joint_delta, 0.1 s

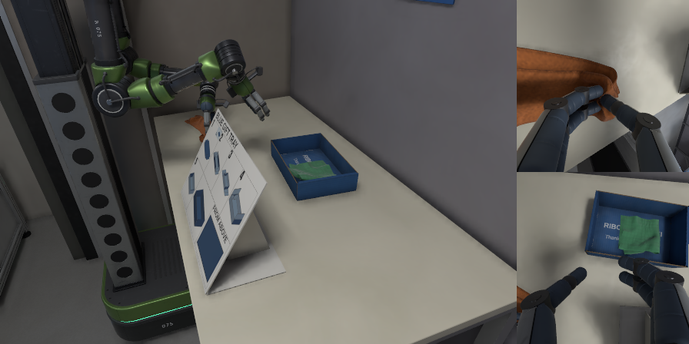R joints 15 -12 123 44 -99 66, 462 -224 201, 50 0 -87, 16 -98 9, 42, tips 0 -30 145, 12 29 147, -12 29 146. L joints -18 -11 93 64 -87 83, 316 -21 57, -13 -39 -91, -30 -86 41, 0, tips 0 5 145, 12 -8 147, -12 -8 146. Torso joints 747. Base. Camera 156 -1223 625, 24 81 -53, 95 -30 -4

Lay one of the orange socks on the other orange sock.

R500500500500500500501t500500500i500500500m500501500 L558510452562454444500t500485492i500513494m500512495 B500500500
